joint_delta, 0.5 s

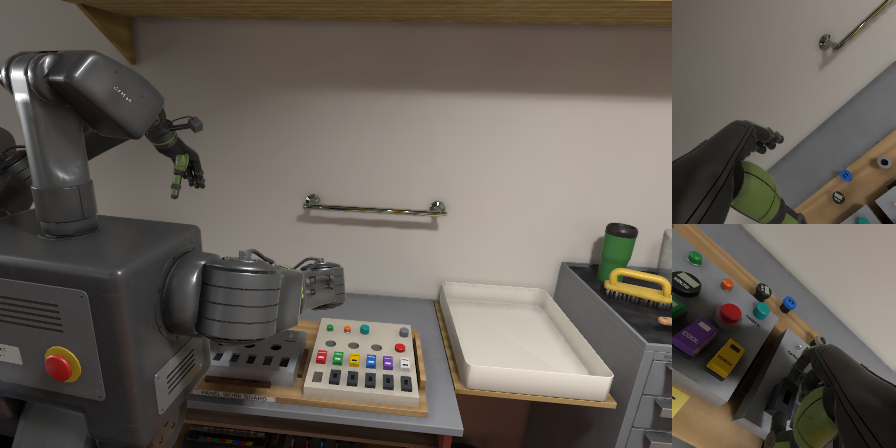R joints 69 10 -101 112 29 -93 99, 375 53 73, 0 -3 -100, 99 12 -1, 23, tips 17 22 106, 17 74 107, 6 45 62, -10 43 56, -22 42 51. L joints 103 36 -69 97 71 -98 56, 528 150 427, 0 0 -100, -100 0 0, 96, tips 15 12 123, 21 -106 124, 4 -106 125, -13 -107 122, -28 -104 102. Torso joints 463. Base. Camera -393 -434 681, 93 20 -31, 22 -98 3

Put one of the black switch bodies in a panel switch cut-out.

R494501495495492506501485t500508498i501493498m500500500r500500499l500500500 L500500500499500500500500 B500500500
